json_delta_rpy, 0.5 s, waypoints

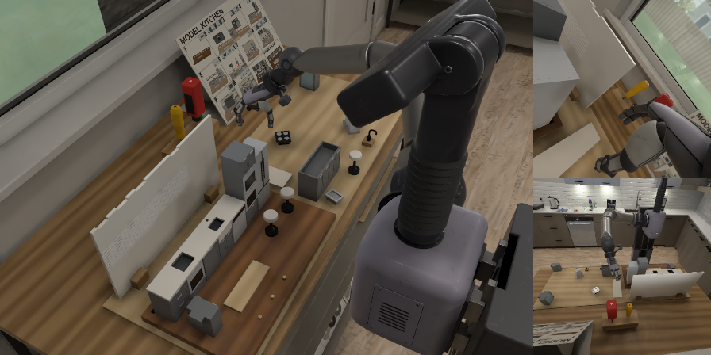R 550 -389 180, -2 4 -100, 97 26 -1, 65, tips 13 0 104, 20 78 105, 5 78 105, -8 34 56. Base. Camera -7 504 993, 37 -62 -69, -88 -48 -4

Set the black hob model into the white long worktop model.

{"arm": {"position": {"x": -5.7, "y": -81.9, "z": -57.6}, "rotation": {"roll": -1.2, "pitch": -0.2, "yaw": -37.7}, "thumb": {"thumb_x": 0.2, "thumb_y": -0.5, "thumb_z": -0.2}, "index": {"index_x": 0.7, "index_y": -0.1, "index_z": 0.2}, "middle": {"middle_x": 0.0, "middle_y": -0.2, "middle_z": 0.0}, "ring": {"ring_x": 0.0, "ring_y": 0.0, "ring_z": 0.2}}, "base": {"forward": -0.1, "left": -0.1, "turn_left": 0.0}}
